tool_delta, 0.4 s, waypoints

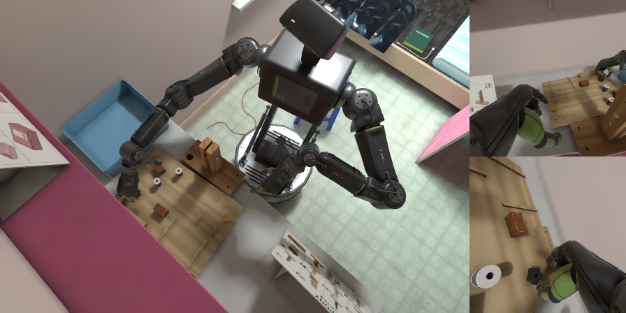R -411 1195 301, -26 97 1, -2 0 -100, 32, tips 15 14 124, 15 79 125, 6 43 74, -10 41 66, -21 39 60. L 92 1028 298, -48 86 18, 49 9 87, 42, tips 15 -7 124, 15 -86 125, 6 -43 74, -10 -40 66, -22 -39 60. Base. Camera 1261, 1 93 36, 100 -1 0

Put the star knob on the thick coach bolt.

R508497535499500500501t500500500i500500500m500500500r500500500l500500500 L500500500500500500499t500500501i500501500m500500499r500500500l500500500 B500500500
